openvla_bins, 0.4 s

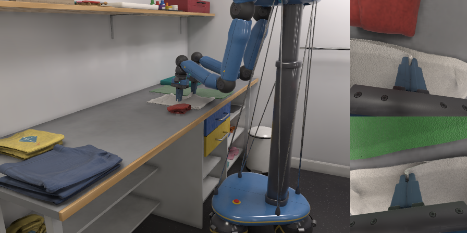R 121 -162 1998, -7 94 33, 89 22 -41, 4. L 23 -105 1815, -7 94 33, -89 -22 41, 4. Base. Camera 1273, -2 -96 -29

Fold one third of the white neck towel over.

120 140 136 122 132 116 4 119 141 137 122 132 116 5 128 128 128
